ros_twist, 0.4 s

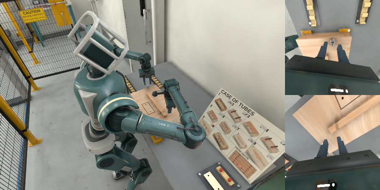R 368 -110 166, 4 12 -99, 33 94 13, 30. L 385 218 145, 1 2 -100, 96 -27 1, 32. Base. Camera -36 -741 941, 27 70 -66, 90 -42 -8

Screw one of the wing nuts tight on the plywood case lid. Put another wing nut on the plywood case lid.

right_twist: {linear: {x: 0.001, y: -0.100, z: -0.004}, angular: {x: 0.06, y: -0.01, z: 0.71}}
right_gripper: {position: 0.030}
left_twist: {linear: {x: 0.000, y: 0.000, z: 0.000}, angular: {x: 0.00, y: 0.00, z: 0.00}}
left_gripper: {position: 0.032}
cmd_vel: {linear: {x: 0.000, y: 0.000}, angular: {z: 0.000}}
